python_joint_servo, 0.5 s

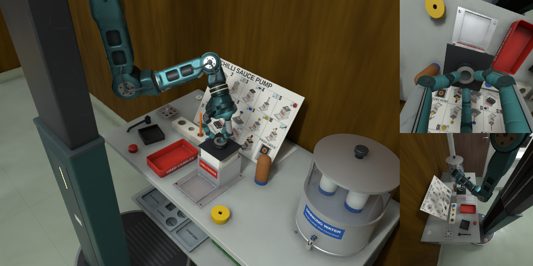R joints 38 -3 111 -37 -90 -119, 283 -241 190, 1 -1 -100, 26 97 -1, 32, tips 0 -22 152, 21 12 152, -23 13 152. Torso joints 839. Base. Camera -382 -836 907, 54 56 -62, 72 -69 1
arm.servo_j([0.659, -0.046, 1.938, -0.638, -1.568, -2.071])
arm.gripper.move(0.032)
arm.move_thumb(0.000, -0.022, 0.152)
arm.move_index(0.021, 0.012, 0.152)
arm.move_middle(-0.023, 0.013, 0.152)
torso.move(0.839)
base.move(0.000, 0.000, 0.000)

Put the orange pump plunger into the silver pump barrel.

arm.servo_j([0.271, -0.111, 2.043, -0.644, -1.618, -2.082])
arm.gripper.move(0.031)
arm.move_thumb(0.000, -0.024, 0.153)
arm.move_middle(-0.021, 0.012, 0.152)
